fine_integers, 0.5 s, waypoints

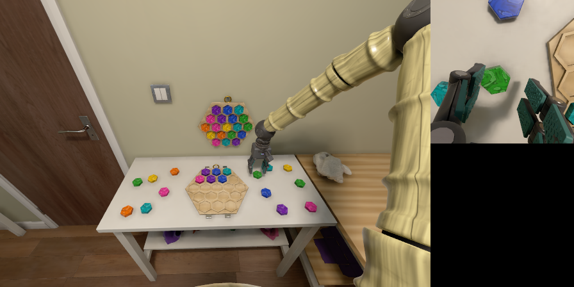R 673 -365 61, 0 0 -100, 22 98 0, 57. Base. Head -13 36. Camera 135 -21 661, 79 -18 -59, -23 -97 0
67268,-36516,6131,3431,31206,0,5703,0,0,0,-2270,6336

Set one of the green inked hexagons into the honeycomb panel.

67196,-37645,5587,3424,31196,-83,5703,-3,0,-2,-2266,6337
